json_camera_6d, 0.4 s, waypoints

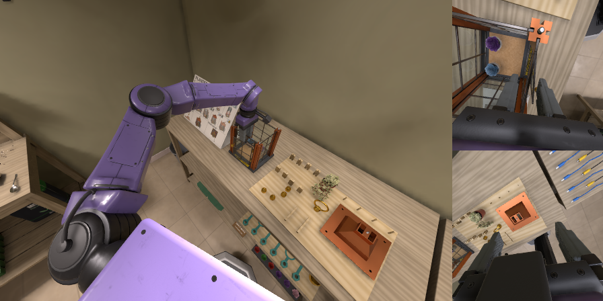R 612 126 277, 0 64 77, 32 72 -61, 94. L 92 -68 706, 3 67 74, -74 51 -43, 34. Base. Head 26 50. Camera 693, 0 -64 -77
{"right": {"position": [0.612, 0.126, 0.277], "rotation": [0.946, -0.251, 0.205, 0.324, 0.724, -0.609], "gripper": 0.094}, "left": {"position": [0.092, -0.068, 0.706], "rotation": [0.669, 0.536, -0.515, -0.742, 0.513, -0.431], "gripper": 0.034}, "base": [0.000, 0.000, 0.000], "head": [0.455, 0.873]}

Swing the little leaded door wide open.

{"right": {"position": [0.612, 0.126, 0.277], "rotation": [0.946, -0.251, 0.205, 0.324, 0.724, -0.608], "gripper": 0.094}, "left": {"position": [0.085, -0.088, 0.678], "rotation": [0.694, 0.518, -0.500, -0.719, 0.541, -0.437], "gripper": 0.034}, "base": [0.000, 0.000, 0.000], "head": [0.455, 0.873]}
